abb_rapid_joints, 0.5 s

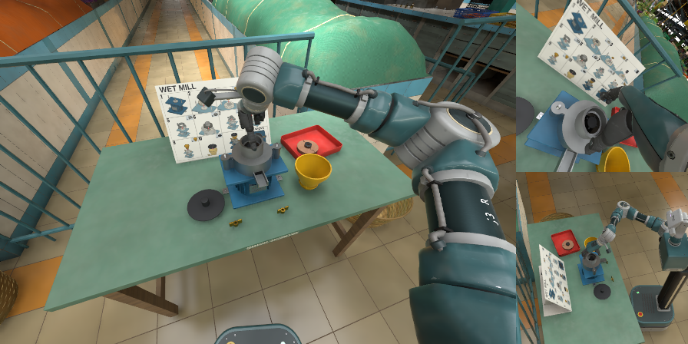R joints 94 31 -80 102 62 -85 58, 581 -9 236, 1 -6 -100, 98 19 0, 93, tips 15 -7 125, 24 101 125, 6 101 126, -10 41 65, -21 39 59. Torso joints 606. Base. Head -3 47. Camera 133 -7 566, 67 -4 -74, -6 -100 0
MoveAbsJ [94.0,30.7,-80.0,101.9,62.4,-84.9,58.1], vmax, fine, tool0;
g_MoveTo 92.9;
Set_thumb [14.8,-7.1,124.5];
Set_index [24.1,100.8,125.5];
Set_middle [6.3,100.8,125.7];
Set_ring [-9.7,40.6,65.1];
Set_little [-21.5,38.9,59.4];
Set_torso [605.6];
Set_base [0.0,0.0,0.0];
Set_head [-3.5,47.4];

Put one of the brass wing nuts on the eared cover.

MoveAbsJ [94.2,40.0,-77.3,113.2,66.2,-86.1,58.9], vmax, fine, tool0;
g_MoveTo 62.9;
Set_thumb [14.9,8.3,124.9];
Set_index [24.0,82.1,125.6];
Set_middle [6.3,83.5,125.7];
Set_ring [-9.7,40.8,65.3];
Set_little [-20.7,38.6,59.6];
Set_torso [608.8];
Set_base [0.1,0.0,0.0];
